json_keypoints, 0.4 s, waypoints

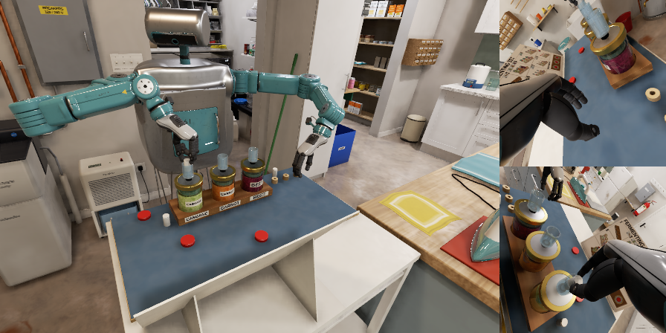R 405 -130 1115, 0 0 -100, 83 56 0, 8, tips 16 30 125, 15 63 126, 6 44 71. L 503 261 1025, 0 -1 -100, -27 96 -1, 46, tips 15 -16 125, 21 -77 125, 4 -77 125. Base. Camera 1086 -331 1480, -74 46 -49, 51 86 4
{"right": {"points": [406.0, -130.5, 1235.5, 393.8, -138.3, 1115.5, 417.1, -122.5, 1115.4], "thumb": [15.6, 30.0, 124.6], "index": [15.2, 62.8, 125.8], "middle": [6.4, 43.6, 71.2]}, "left": {"points": [503.0, 261.6, 1144.8, 494.0, 292.5, 1024.6, 511.5, 228.8, 1025.1], "thumb": [15.1, -15.9, 124.6], "index": [21.1, -77.0, 125.2], "middle": [3.6, -76.9, 125.4]}, "base": [0.0, 0.0, 0.000]}

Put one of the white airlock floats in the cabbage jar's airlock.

{"right": {"points": [406.2, -131.1, 1240.5, 391.0, -140.7, 1120.6, 420.3, -121.5, 1120.5], "thumb": [15.4, 23.9, 124.6], "index": [15.3, 69.3, 125.7], "middle": [6.3, 43.5, 72.0]}, "left": {"points": [503.2, 261.3, 1144.5, 494.2, 292.6, 1024.3, 511.7, 228.7, 1024.7], "thumb": [15.1, -16.2, 124.6], "index": [21.0, -76.7, 125.2], "middle": [3.7, -77.0, 125.4]}, "base": [-0.4, 0.8, 0.001]}
